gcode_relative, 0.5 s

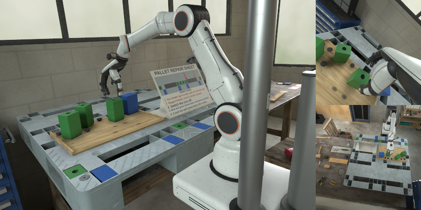R 784 37 1150, 0 0 -100, 98 18 0, 87, tips 21 12 177, 33 120 178, 9 120 178, -14 57 94, -31 55 85. Base. Camera -249 589 1396, 73 -62 -28, -66 -75 -6

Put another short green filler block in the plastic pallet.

G91 G1 X-0.7 Y-3.0 Z-39.7 A0.0 B0.0 C-0.5 S74.7
M100 (thumb) -0.3 7.9 0.0
M100 (index) 0.0 -8.2 0.0
M100 (middle) -1.0 -8.2 0.0
